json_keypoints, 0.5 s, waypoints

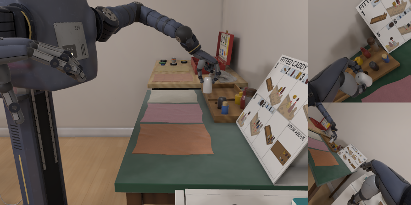R 358 -342 1032, 29 41 -87, 49 71 50, 96, tips 15 -12 123, 21 106 124, 4 106 125, -13 107 122, -28 104 102. L 420 479 890, 0 0 -100, -93 -38 0, 31, tips 15 -22 124, 24 -68 125, 6 -68 125, -10 -43 56, -22 -42 51. Base. Camera 715 -664 1150, -42 86 -29, 90 43 -3
{"right": {"points": [324.1, -390.5, 1136.1, 329.7, -382.8, 1003.2, 387.1, -300.2, 1061.0], "thumb": [15.0, -12.0, 123.1], "index": [21.1, 105.7, 124.2], "middle": [4.0, 106.3, 125.3], "ring": [-12.5, 106.7, 121.6], "little": [-28.1, 104.4, 102.2]}, "left": {"points": [420.0, 479.2, 1010.0, 396.4, 469.9, 890.0, 443.8, 489.1, 890.1], "thumb": [14.6, -21.9, 124.2], "index": [23.8, -68.3, 125.4], "middle": [5.7, -67.9, 125.3], "ring": [-9.9, -43.4, 55.7], "little": [-21.7, -42.1, 50.6]}, "base": [0.0, 0.0, 0.000]}

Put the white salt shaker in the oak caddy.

{"right": {"points": [324.8, -390.4, 1135.7, 330.3, -382.8, 1002.8, 387.8, -300.2, 1060.5]}, "left": {"points": [461.9, 519.6, 974.8, 445.0, 513.2, 854.7, 479.0, 527.0, 854.8], "thumb": [15.9, -36.2, 121.3], "index": [22.7, -60.4, 123.5], "middle": [6.0, -61.9, 123.2], "ring": [-10.0, -43.7, 55.5], "little": [-21.0, -41.3, 51.2]}, "base": [0.0, 0.1, 0.000]}
